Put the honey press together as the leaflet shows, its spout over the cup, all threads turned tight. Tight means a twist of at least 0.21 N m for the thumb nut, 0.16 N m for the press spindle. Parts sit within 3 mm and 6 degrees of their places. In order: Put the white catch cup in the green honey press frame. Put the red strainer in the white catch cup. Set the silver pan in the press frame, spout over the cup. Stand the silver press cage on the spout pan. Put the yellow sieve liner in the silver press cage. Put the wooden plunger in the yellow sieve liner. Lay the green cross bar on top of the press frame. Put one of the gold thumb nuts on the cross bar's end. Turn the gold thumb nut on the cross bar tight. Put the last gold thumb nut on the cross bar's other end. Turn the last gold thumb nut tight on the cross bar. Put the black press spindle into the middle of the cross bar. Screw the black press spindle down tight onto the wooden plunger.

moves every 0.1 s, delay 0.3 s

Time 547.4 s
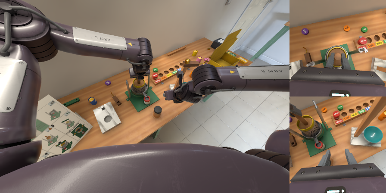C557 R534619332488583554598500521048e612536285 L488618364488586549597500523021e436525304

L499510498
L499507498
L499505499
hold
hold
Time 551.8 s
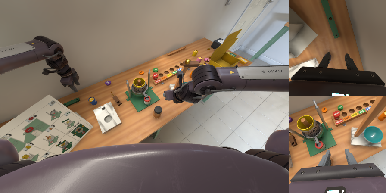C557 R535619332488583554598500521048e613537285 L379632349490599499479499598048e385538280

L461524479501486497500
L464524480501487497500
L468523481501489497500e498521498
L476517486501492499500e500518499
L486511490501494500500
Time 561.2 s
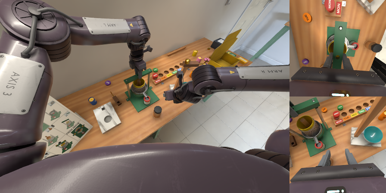C557 R534619332488583554598500521048e612536285 L488615363500600500555500417030e444524304

hold
hold
hold
L498499498
hold
hold
hold
L498500498500500500510
L498500498500500500509
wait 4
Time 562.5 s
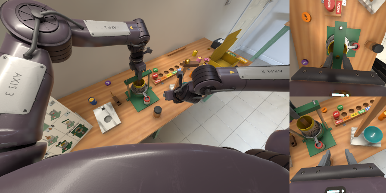C557 R534619332488583554598500521048e612536285 L488616363500600500555500417030e444525305

hold
hold
L499499498
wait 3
L499491498
L497483499501499500509
L488478499503493499500
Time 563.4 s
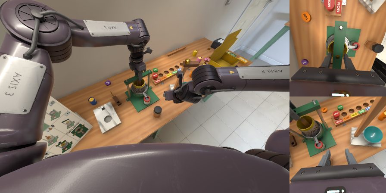C557 R534619332488583554598500521048e612536285 L488616363500600500555500417039e444525305

L476478499506487497500
L460486501509482496500
L449497502510479495500
L446502502511478495500
L446502502511477496500
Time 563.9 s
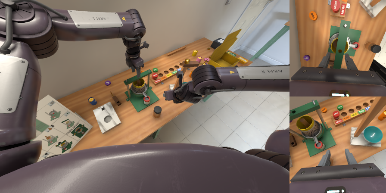C557 R534619332488583554598500521048e612536285 L480607364502600507566504425048e428519301

L448501502511477496500e456505479
L447501501511477496500e459505476
L446501501511477496500
L446501502511478496500
L445502501511478496500
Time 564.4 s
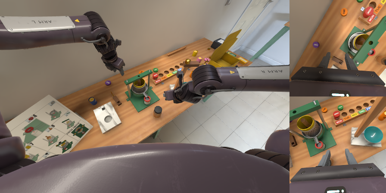C557 R535619332488583554598500521048e613536285 L452608365503596529592509462048e400522289

L446501501511477496500
L449500501510478497500
L454500501510481497500e483509480
L466500500507486498500
L479500499504491499500
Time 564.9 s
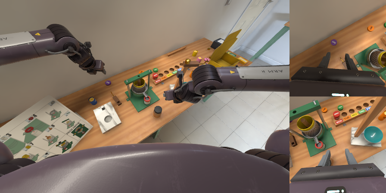C557 R535619332488583554598500521048e613536285 L422609367493588548600504506048e383529274

L491500499502496500500
hold
hold
hold
hold
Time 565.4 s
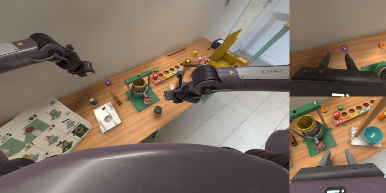C557 R535619332488583554598500521048e613537285 L408609367486583554597500525048e379531269

L501498499
L502498500
hold
hold
hold
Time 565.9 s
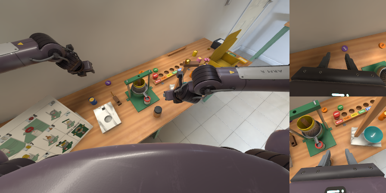C557 R535619332488583554598500521048e613537285 L409609367486583554597500525048e379531269

B501499499
B502495500
B503488500
B505480501
B507474501
B509468501
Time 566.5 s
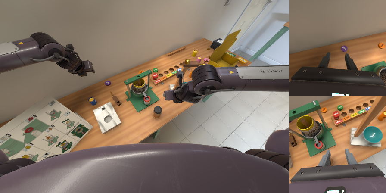C557 R535619332489583554598500521048e615537286 L409609368486583554597500525048e381531270

B511462500
B512456501
B514451502
B515447502
B516444501
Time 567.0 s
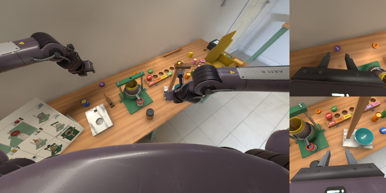C557 R535619332488583554598500521048e616537286 L409609368486583554597500525048e382531271

B516440501
B517437502
B518436502
B519435502
B519434502
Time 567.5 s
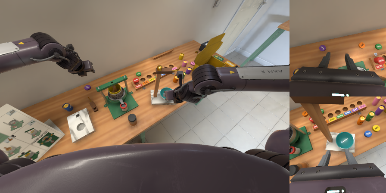C557 R535619332488583554598500521048e617537287 L409609367486583554597500525048e383531270

B519434502
B518435502
B517436502
B517439502
B516442501
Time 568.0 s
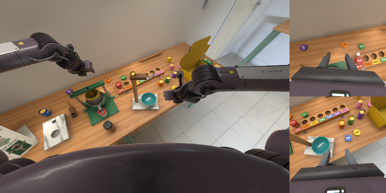C557 R534619332488583554598500521048e616537286 L409609367486583554597500525048e383531270

B515446501
B514450501
B513455502
B511460502
B510465501
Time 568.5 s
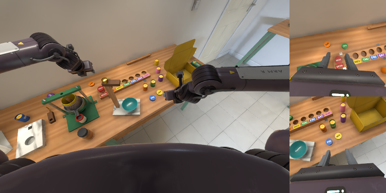C557 R534619332488583554598500521048e615537286 L408609367486583554597501525048e381531270

B508471500
B506478500
B504485501
B503491501
hold
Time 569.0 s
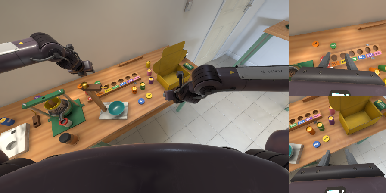C557 R534619332488583554598500521048e613537285 L408609367485583554597501525048e379531269

B504497500
B509492500
B514485500
B519480500
B524475499
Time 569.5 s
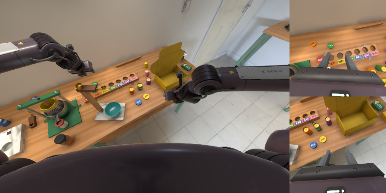C557 R535619332488583555598500521048e614537287 L409609368486583554597500525048e381531271

B529471499
B533467500
B537464501
B540461500
B542458500
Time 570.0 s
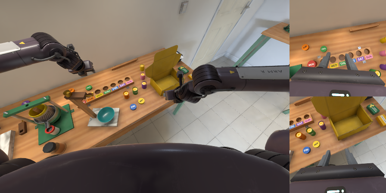C557 R535619332488583554598500521048e615537288 L409609368486583554597500525048e381531272

B545455500
B547453500
B548451499
B549450500
B550451500
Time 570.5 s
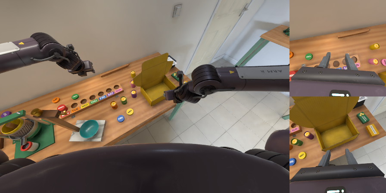C557 R535619332488583554598500521048e616537288 L409609368486583554597500525048e382531273

B550451500
B549451500
B547453500
B545455500
B543457500
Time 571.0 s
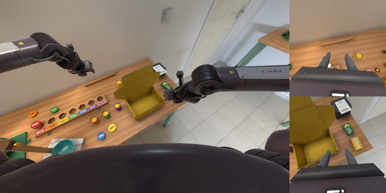C557 R535619332488583554598500521048e616537288 L409609367486583554597500525048e382531272

B541459500
B537463500
B533467500
B529471500
B525475500
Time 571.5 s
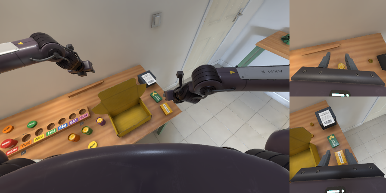C557 R534619332488583554598500521048e615537287 L409609367486583554597500525048e381531271

B520480500
L499499498 B516485500
B511490500
B505495500
hold
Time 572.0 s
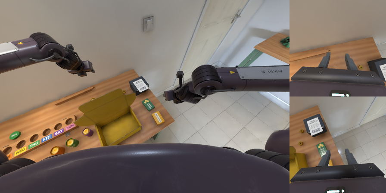C557 R534619331488583554598500521048e613536285 L408609367486583554597501525048e379531269

hold
R505501501498502500500 L502503498500495498500
R513504506494504500500 L508509499499489496500
R525508511490507500500 L517516499497481494500
R534510514486510500500 L524522498496473491500
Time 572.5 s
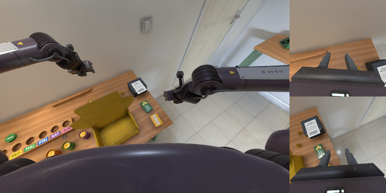C557 R535619332488583554598500521048e614537285 L409609367486583554596500526048e380531270

R539511515483511501500 L529527495495467488500
R540511514483512500500 L531529493495463487500
R539510513483512500500 L530529493495462487500e535513535
R538509514483512500500e492496510 L530530493495462487500
R536509514484512500500 L531529493495462487500
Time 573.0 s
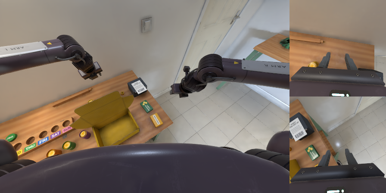C557 R551624339495594533600504504048e616538281 L420621366478590539573489568048e392535287

R533508513485511500500 L532530494495462486500
R525507509488508499500 L532530494495462486500
R515503505493505499500 L532529494495463487500
R506500501 L530526494495465488500e525518511
R501499499 L526523495496469489500e520514507
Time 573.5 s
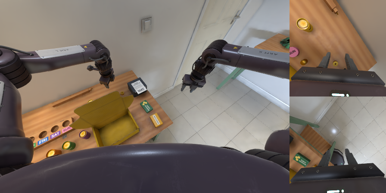C557 R570630347499600504598501481048e611537287 L437638363483598514505487599048e407546299

L519516497498477492500e513515504
R499499499500500500500 L511510497498486495500e510510503
L504504498499494497500e505505501
hold
hold
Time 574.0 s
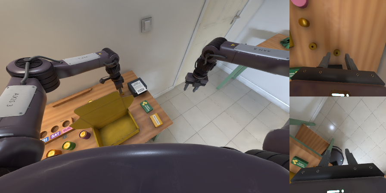C557 R573631348500600499598500478048e610538288 L451651361498600500450499587048e415555303

L500499499
hold
hold
L499501499500497500500
L499503499501494500500
